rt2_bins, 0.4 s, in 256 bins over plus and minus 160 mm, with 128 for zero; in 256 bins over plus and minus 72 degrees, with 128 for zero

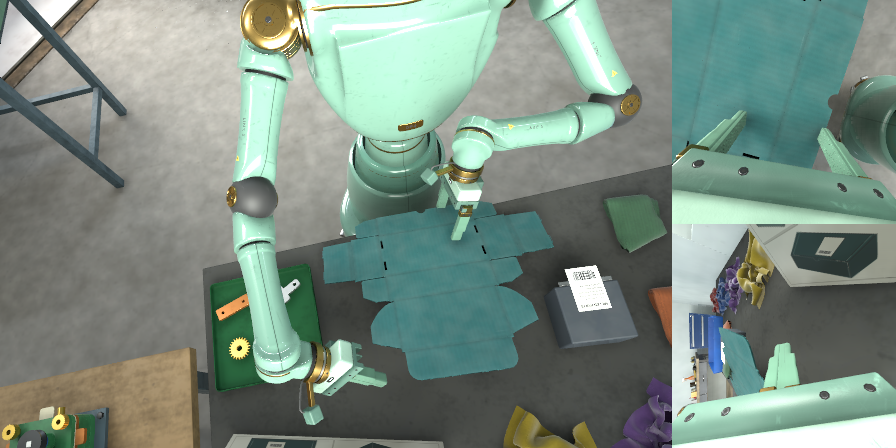R 681 -196 95, 30 74 -60, 26 -67 -69, 0. L 368 36 28, 37 -26 -89, -92 0 -39, 100. Base. Camera 737 -169 941, -42 -5 -91, 18 97 -14

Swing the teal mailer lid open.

0 127 144 116 128 129 123 255 128 128 128 128 128 128 23 128 128 128
